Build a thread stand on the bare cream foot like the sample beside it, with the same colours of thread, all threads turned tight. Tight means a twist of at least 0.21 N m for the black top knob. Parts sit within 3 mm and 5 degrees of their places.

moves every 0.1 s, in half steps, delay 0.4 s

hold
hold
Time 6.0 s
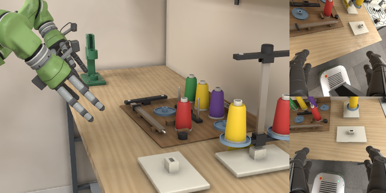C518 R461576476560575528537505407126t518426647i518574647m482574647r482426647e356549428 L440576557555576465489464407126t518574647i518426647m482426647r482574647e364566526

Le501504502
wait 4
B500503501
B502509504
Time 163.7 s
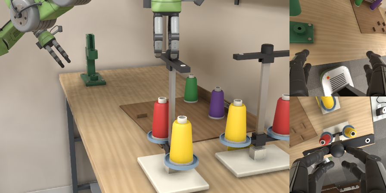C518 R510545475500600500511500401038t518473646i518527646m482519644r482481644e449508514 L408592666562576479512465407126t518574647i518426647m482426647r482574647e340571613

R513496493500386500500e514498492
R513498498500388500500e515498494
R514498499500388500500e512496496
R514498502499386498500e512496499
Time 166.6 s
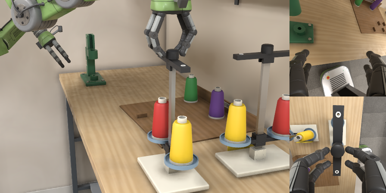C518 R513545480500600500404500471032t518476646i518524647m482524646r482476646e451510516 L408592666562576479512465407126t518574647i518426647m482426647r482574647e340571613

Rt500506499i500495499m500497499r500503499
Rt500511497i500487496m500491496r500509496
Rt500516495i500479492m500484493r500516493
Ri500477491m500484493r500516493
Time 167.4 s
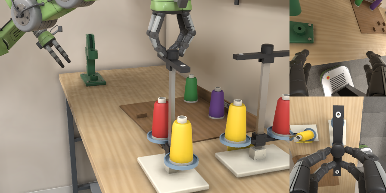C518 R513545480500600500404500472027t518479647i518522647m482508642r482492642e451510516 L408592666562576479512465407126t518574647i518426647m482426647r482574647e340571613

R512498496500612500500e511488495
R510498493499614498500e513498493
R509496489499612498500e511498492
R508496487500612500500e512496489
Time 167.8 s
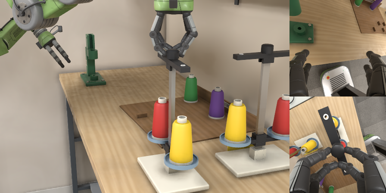C518 R515545480500600501401499516026t518479647i518522646m482506642r482494642e452507516 L408592666562576479512465407126t518574647i518426647m482426647r482574647e340571613

R504498485500614500500e509496489
R499498486500614500500e507498490
R497496485500616500500e503498490
R494496485500614500500e501500492
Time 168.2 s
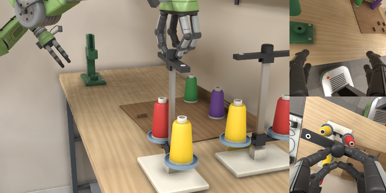C518 R518545478500600500445500584026t518479647i518522647m482506642r482494642e454505514 L408592666562576479512465407126t518574647i518426647m482426647r482574647e340571613

R489498485500614500500e497500492
R486498488500614500500e495500494
R483498490500614500500e492502496
R481496491500614500500e490502497
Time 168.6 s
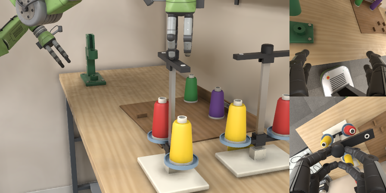C518 R519545474500600500526500597026t518479647i518522647m482506642r482494642e455504512 L408592666562576479512465407126t518574647i518426647m482426647r482574647e340572613

R479496495500614500500e490504500
R480498500500614500500e488506501
R481498504500614500500e488506504
R480496507500614500500e487502507
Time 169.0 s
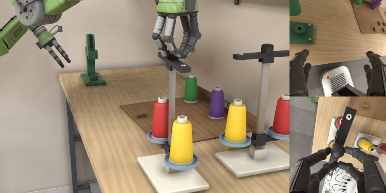C518 R517545472500600500589500546026t518479647i518522646m482506642r482494642e454505511 L408592666562576479512465407126t518574647i518426647m482426647r482574647e340572613

R481496508500616500500e487502507
R484498512500616500500e489504508
R486498515500614500500e491504509
R488498518500612500500e493502510
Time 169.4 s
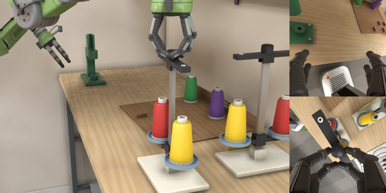C518 R513545471500600500594500466026t518479647i518522646m482506642r482494642e451506511 L408592666562576479512465407126t518574647i518426647m482426647r482574647e340572613

R493498517500614500500e494502509
R497496517500616500500e497502510
R500498517500610500500e499498508
R502498516500600500500e499494508
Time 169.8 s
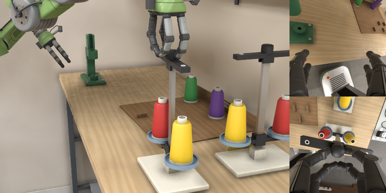C518 R510545474500600499537500407026t518480647i518522646m482506642r482494642e449507513 L408592666562576479512465407126t518574647i518426647m482426647r482574647e340571613

R501496512500574500500e501496504
R499496506500536500500e501500502
hold
hold
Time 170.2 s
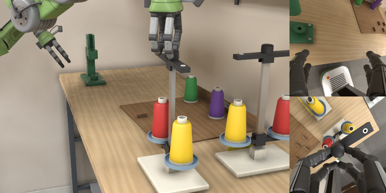C518 R511545477499600500458500409026t518480647i518522646m482506642r482494642e448507515 L408592666562576479512465407126t518574647i518426647m482426647r482574647e340571613

Rt501512496i499483494m500496498r500504498
Rt500504499i500494499m500499500r500501500
R496498501499496498500t500499500i500501500m500501500r500499500
R496498501499488498500t500499500i500501500m500501500r500499500
R494498495500460500500t500498500i500502500m500502500r500498500
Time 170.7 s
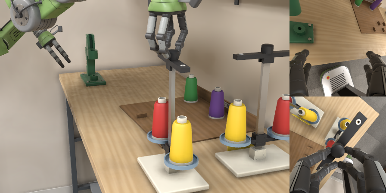C518 R511545478499600500438500422026t518480647i518522646m482506642r482494642e448506516 L408592666562576479512465407126t518574647i518426647m482426647r482574647e340571613

R493498490500426500500t500498500i500502500m500502500r500498500
R492498486500404500500t500495499i500505499m500508501r500492501
R494498485500392500500t500497500i500503500m500513503r500487503
R498498484500388500500i500501500m500514504r500486504e506504488
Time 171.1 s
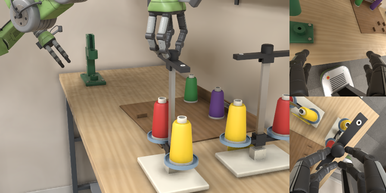C518 R511545478500600500441500419030t518478647i518524647m482507642r482493642e448507516 L408592666562576479512465407126t518574647i518426647m482426647r482574647e340571613

R501498484500386500500i500499500m500511503r500489503e507498490
R505498486500386500500m500507502r500493502e509498489
R506498488500386500500e510496490
R510498490500386500500e511496492
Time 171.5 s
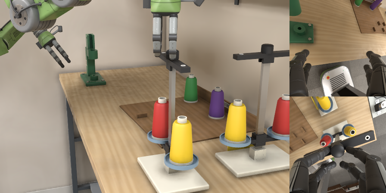C518 R510545475500600500501500400038t518474646i518527647m482514643r482486643e449509514 L408592666562576479512465407126t518574647i518426647m482426647r482574647e340571613

R513498493500386500500e511496492
R513498498500386500500r500499500e513498493
R513496501500386500500e512496496
R512496503499386498500e510496497
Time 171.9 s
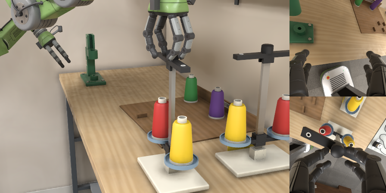C518 R512545472500600500575500434037t518474647i518527647m482525646r482475646e451509512 L408592666562576479512465407126t518574647i518426647m482426647r482574647e340571613

R513496508499386498500e510496500
R513498511500386500500e511498502
R509498513500386500500e510498503
R506498515500386500500e506502505
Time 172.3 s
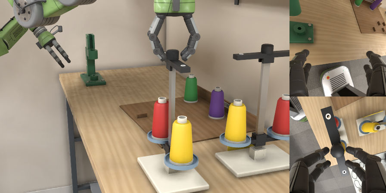C518 R515545471500600500599500511037t518474647i518527647m482525647r482474647e454508510 L408592666562576479512465407126t518574647i518426647m482426647r482574647e340571613

R503498518502386499500e503502508
R498498518502386499500e499504508
R496496518499386498500e497504510
R493498517499386498500e495506511
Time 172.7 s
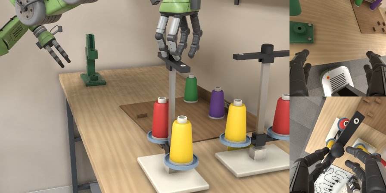C518 R518545473500600500559500581037t518474647i518526647m482525647r482474647e456507511 L408592666562576479512465407126t518574647i518426647m482426647r482574647e340571613

R490498517500388500500e494504509
R486498515500386500500e491504509
R484498512500386500500e489504508
R481498508500386500500e487502507
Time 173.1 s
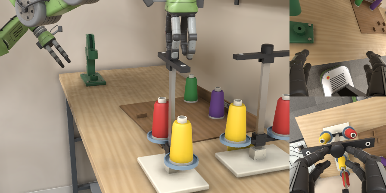C518 R519545476500600500479500598037t518474647i518526647m482525647r482474647e455508513 L408592666562576479512465407126t518574647i518426647m482426647r482574647e340571613

R479498505500388500500e489504505
R480498502500396500500e490506503
R483496500500410500500e493508500
R490498500500446500500e497504500
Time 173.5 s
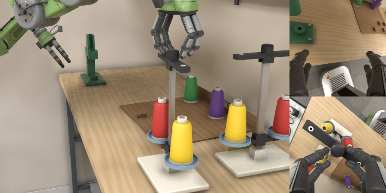C518 R517545479500600500414500551037t518474647i518526647m482525647r482474647e453509515 L408592666562576479512465407126t518574647i518426647m482426647r482574647e340571613

R496498501500480500500
hold
hold
Rt500504500i500497500m500497500r500503500
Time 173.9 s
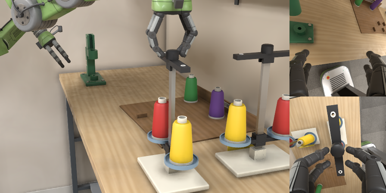C518 R513545480500600500403500478037t518474647i518526647m482525647r482474647e451510516 L408592666562576479512465407126t518574647i518426647m482426647r482574647e340571613

R496498501t500506500i500495500m500495500r500505500
Rt500506500i500495500m500495500r500505500
Rt500506500i500495500m500495500r500505500
Rt500501500i500500499m500495500r500505500
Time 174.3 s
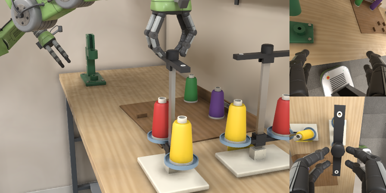C518 R513545480500600500405500469037t518474647i518526647m482525647r482474647e451510516 L408592666562576479512465407126t518574647i518426647m482426647r482574647e340571613

Rt500504499i500495499m500497499r500503499
Rt500509497i500487496m500490497r500510497
Rt500514494i500480493m500484493r500516493
R497498500500506500500t500515494i500478492m500484493r500516493
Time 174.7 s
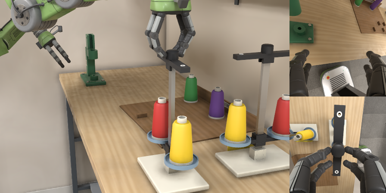C518 R513545480500600500405500469029t518479647i518523647m482520647r482480647e451510516 L408592666562576479512465407126t518574647i518426647m482426647r482574647e340571613

R501498502500538500500t500516494i500477492m500488495r500512495
R507496503500576500500
R513496501500602500500m500494498r500506498
R515498497500612500500e512484496
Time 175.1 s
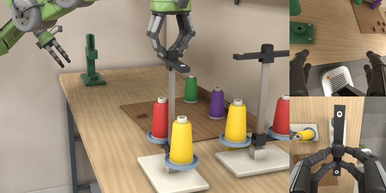C518 R513545480500600500405500470026t518481647i518522646m482508643r482491643e451510516 L408592666562576479512465407126t518574647i518426647m482426647r482574647e340571613

R513496493499616498500e513494493
R510496490499618498500e513498493
R509498489500620500500e513496491
R505498486500620500500e512496489
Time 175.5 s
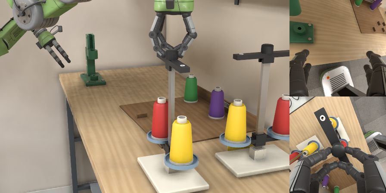C518 R516545480500600501404499527026t518481647i518522647m482506642r482494642e452506516 L408592666562576479512465407126t518574647i518426647m482426647r482574647e340571613

R501498484500618500500e507496490
R497496482500620500500e505496489
R493496483500620500500e500498490
R489498485500618500500e497500492
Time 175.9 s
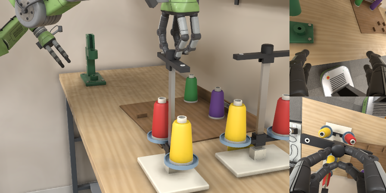C518 R519545477500600501458499591025t518481647i518522647m482506642r482494642e454505514 L408592666562576479512465407126t518574647i518426647m482426647r482574647e340572613

R486498488500618500500e495500494
R485496489498618501500e494502495
R481496491498620501500e493506497
R479498495500620500500e489506498
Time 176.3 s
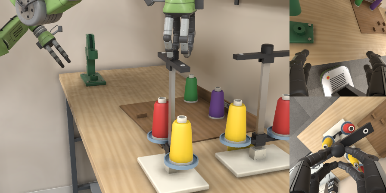C518 R518545474500600501542499591025t518481647i518522647m482506642r482494642e455504512 L408592666562576479512465407126t518574647i518426647m482426647r482574647e340572613

R480498500500618500500e487504502
R480496502500618500500e488504504
R480498507500610500500e487504507
R483496507500594500500e487502507
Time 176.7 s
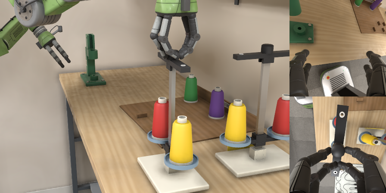C518 R516545471500600500597500526025t518481647i518522647m482506642r482494642e454505511 L408592666562576479512465407126t518574647i518426647m482426647r482574647e340572613

R489496505500558500500
hold
hold
hold
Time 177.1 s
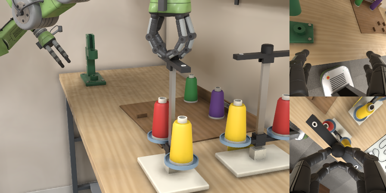C518 R512545472500600500585500447025t518481647i518522647m482506642r482494642e451506512 L408592666562576479512465407126t518574647i518426647m482426647r482574647e340572613

Rt501522491i499469487m500486493r500514493
Rt501524490i499466484m500483491r500517491
R495498504500514500500t501525489i499465483m500482490r500518490
R492498506500536500500e497502502
R491496509500554500500e497506502
R493496510500564500500e496504505
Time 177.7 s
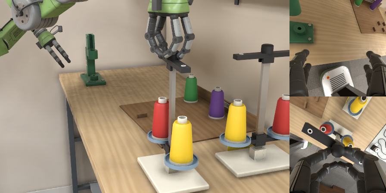C518 R512545472500600500575500434025t518481647i518522647m482505642r482494642e450506512 L408592666562576479512465407126t518574647i518426647m482426647r482574647e340571613

R493496510500570500500e495502506
R493498510500572500500e495502506
R494496512499570498500e496502505
R497496512500572500500e497502507
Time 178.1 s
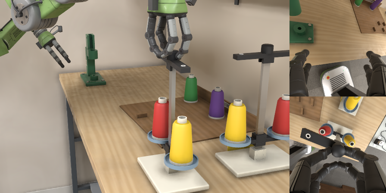C518 R511545473499600500558500419025t519481647i518522646m482505642r482494642e449506513 L408592666562576479512465407126t518574647i518426647m482426647r482574647e340572613

R498498511500568500500e499498506
R498498511500562500500e498498504
R499496508500546500500e500500503
R498496504500524500500
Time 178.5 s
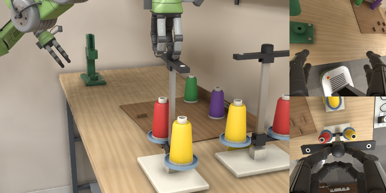C518 R510545475499600500511500401025t518481647i518522647m482505642r482494642e448507514 L408592666562576479512465407126t518574647i518426647m482426647r482574647e340572613

hold
hold
R494498499499494498500
R494498499499484498500
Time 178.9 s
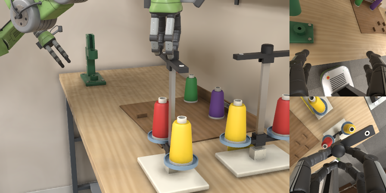C518 R510545477499600500469500405024t518481647i518522646m482505642r482494642e448507515 L408592666562576479512465407126t518574647i518426647m482426647r482574647e340572613

R493496497500478500500
R495496496500476500500
R496496495500476500500
R498496497500478500500
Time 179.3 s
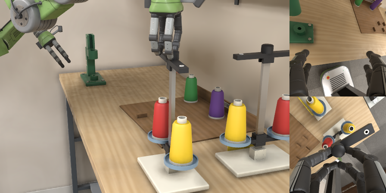C518 R510545477499600500468500405024t517481647i518522646m482505642r482494642e448507515 L408592666562576479512465407126t518574647i518426647m482426647r482574647e340572613

hold
hold
hold
R494498505500502497500
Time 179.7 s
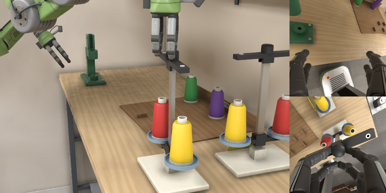C518 R510545476499600500485500401025t519481647i518522647m482505642r482494642e448508515 L408592666562576479512465407126t518574647i518426647m482426647r482574647e340572613

R495498506500504497500
R494496505500504500500
hold
hold
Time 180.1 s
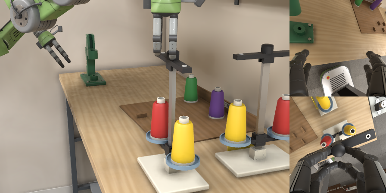C518 R510545476499600500490500400025t519481647i518522647m482505642r482494642e449508514 L408592666562576479512465407126t518574647i518426647m482426647r482574647e340572613

hold
Rt500513496i500481494m500491496r500509496
Rt500499500i500499500m500499500r500501500
Ri500501500m500501500r500499500
Rt500499500i500501500m500501500r500499500
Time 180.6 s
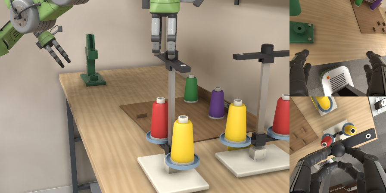C518 R510545476499600500488500401025t519481647i518522646m482505642r482494642e448508515 L408592666562576479512465407126t518574647i518426647m482426647r482574647e340572613

R498498501t500499499i500502499m500502499r500498499
R498494501t500498500i500502500m500502500r500498500
R496478501499500498500t500492499i500508499m500515502r500486502
R496460501498500497500t500487500i500513500m500522504r500478504
R496450501492500489500t500485500i500515500m500526504r500474504
R494450499488500479500t500490500i500510500m500519502
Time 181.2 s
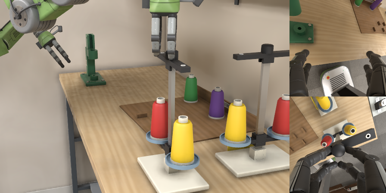C518 R510545476499600500488500401030t519479647i518524647m482507642r482492642e448508515 L408592666562576479512465407126t518574647i518426647m482426647r482574647e340572613

R491452501483500470500i500503500m500512501r500489501
R486452508479500468500r500495500
R469450522478500466500
R451452535479500468500e444564538 Le500498500
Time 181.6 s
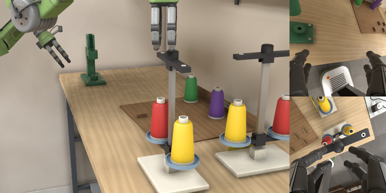C518 R510539476503600497488498401053t519467647i518535647m482526646r482474646e447505516 L408592666562576479512465407126t518574647i518426647m482426647r482574647e340572613

R432476546483500473500r500499500e439580539 Le500496500
R421506552486500478500
R422540549491500484500
R432568542493500487500
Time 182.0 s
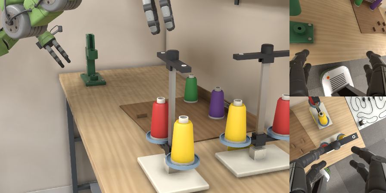C518 R507528478526595483487486402061t519462647i518539647m482537647r482463646e438514521 L408592666562576479512465407126t518574647i518426647m482426647r482574647e340572613

R443590531494500492500
R455598523496500495500
R464584519499500498500e451578531 Le500498500
R468560518499500498500
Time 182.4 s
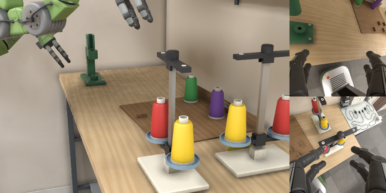C518 R493528487543586473483478404061t519462647i518539647m482537647r482462646e423532531 L408592666562576479512465407126t518574647i518426647m482426647r482574647e340571613

R479530512
hold
R497502502
hold
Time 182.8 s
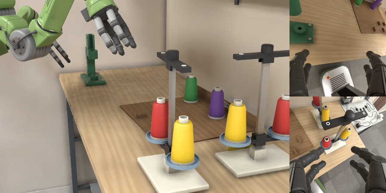C518 R483546493548582469482475405061t519462647i518539647m482537647r482462646e410552539 L408592666562576479512465407126t518574647i518426647m482426647r482574647e340571613

hold
hold
hold
hold
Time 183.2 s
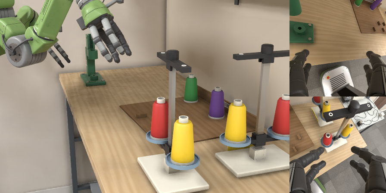C518 R480550495548582469482475405061t519462647i518539647m482537647r482462646e406556541 L408592666562576479512464407126t518574647i518426647m482426647r482574647e340571613

hold
hold
hold
hold
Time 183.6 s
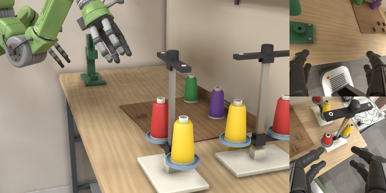C518 R481550495548582469482475405061t519462647i518539647m482537647r482462646e406556541 L408592666562576479512465407126t518574647i518426647m482426647r482574647e340571613

hold
hold
hold
hold
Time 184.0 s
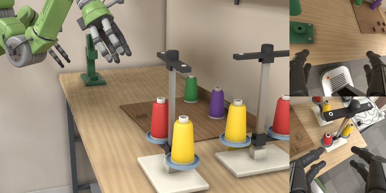C518 R480550495548582469482475405061t519462647i518539647m482537647r482462646e406556541 L408592666562576479512465407126t518574647i518426647m482426647r482574647e340571613

done
